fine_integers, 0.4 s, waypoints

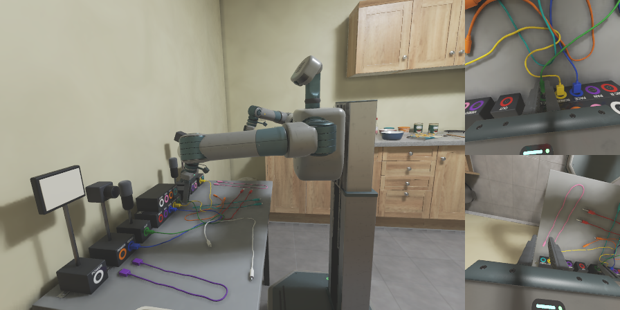R 404 -439 1022, 28 0 -96, 0 100 0, 31. L 684 -12 842, 26 -1 -97, 4 100 0, 12. Base. Camera 236 1039 1301, 17 -96 -20, -99 -16 -6
40392,-43937,102206,68,28615,28,3067,68407,-1229,84188,654,28797,-19,1245,0,0,0

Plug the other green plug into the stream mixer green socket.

40403,-43874,102227,-51,28648,6,3067,72123,-1389,84247,598,28660,6,45,-43,7,4
